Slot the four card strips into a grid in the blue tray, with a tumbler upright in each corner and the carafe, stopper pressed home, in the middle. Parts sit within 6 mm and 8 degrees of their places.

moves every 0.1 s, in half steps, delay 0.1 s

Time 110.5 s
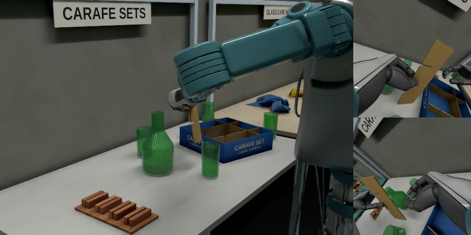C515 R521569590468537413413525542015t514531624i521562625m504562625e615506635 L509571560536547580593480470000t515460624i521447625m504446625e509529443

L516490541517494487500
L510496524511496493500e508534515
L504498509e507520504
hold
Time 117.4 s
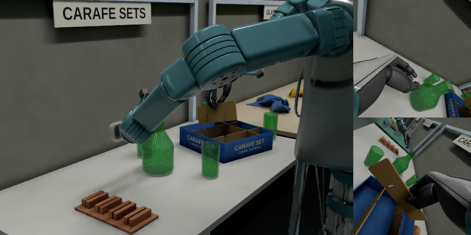C515 R534584603481598504413485454000t516540623i523551625m505553625e614493632 L469583523536533587592475471013t515467625i521439626m504440625e514520431

R503526497529482507500
R501522498524484506500
R501518498517488504500
R501510498511492503500
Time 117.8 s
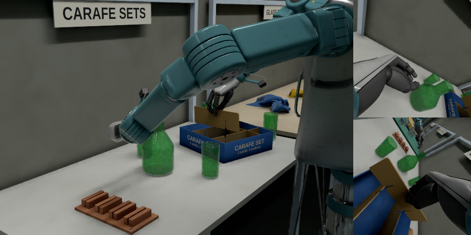C515 R534589604473594520421491440000t516540623i522551625m505553625e612496632 L469583523536533587592475471013t515467625i521439626m504440625e514520431

R500504500
hold
R500500500
hold
R500502500
R502506500498502500500
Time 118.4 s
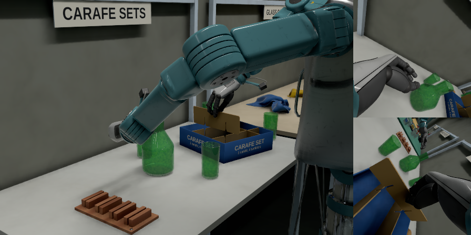C515 R534590603472594522422491438000t516540623i522551625m505553625e612497632 L469583523536533587592475471013t515467625i521439626m504440625e514520431

R502508500499504502500
R502508501499504502500
R502508501499502502500
R502510501
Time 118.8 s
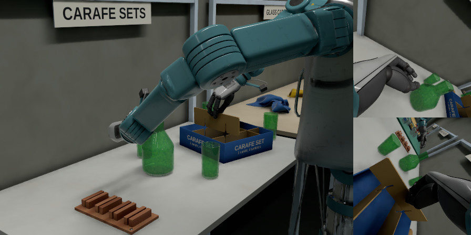C515 R535592604472593522421490440000t516540623i522551625m505553625e613500634 L469583523536533587592475471013t515467625i521439626m504440625e514520431

R500508500
R497506503500500502500
R498508500502500501500
R500510500505502503500
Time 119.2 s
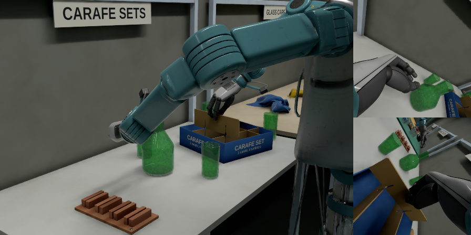C515 R534593604471593522421489440000t516540623i522551625m505553625e614502634 L469583523536533587592475471013t515467625i521439626m504440625e514520431

R501508498505500503500
R502508500503500503500
R502506500
R500504500
